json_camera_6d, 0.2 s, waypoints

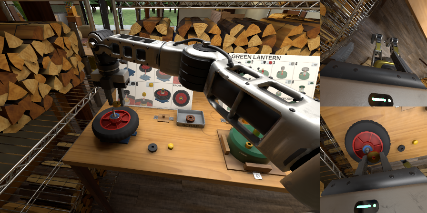R -163 -17 523, 1 80 59, 99 7 -11, 35. L -293 117 115, 0 80 60, 91 -24 32, 110. Base. Head -24 37. Camera 473, 0 -80 -60
{"right": {"position": [-0.163, -0.017, 0.523], "rotation": [0.132, -0.590, 0.797, 0.991, 0.072, -0.110], "gripper": 0.035}, "left": {"position": [-0.293, 0.117, 0.115], "rotation": [-0.405, -0.552, 0.729, 0.914, -0.243, 0.324], "gripper": 0.110}, "base": [0.000, 0.000, 0.000], "head": [-0.417, 0.647]}

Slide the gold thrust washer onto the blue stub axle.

{"right": {"position": [-0.184, -0.007, 0.534], "rotation": [0.131, -0.597, 0.792, 0.991, 0.076, -0.107], "gripper": 0.025}, "left": {"position": [-0.293, 0.117, 0.115], "rotation": [-0.405, -0.552, 0.729, 0.914, -0.244, 0.323], "gripper": 0.110}, "base": [0.000, 0.000, 0.000], "head": [-0.416, 0.647]}
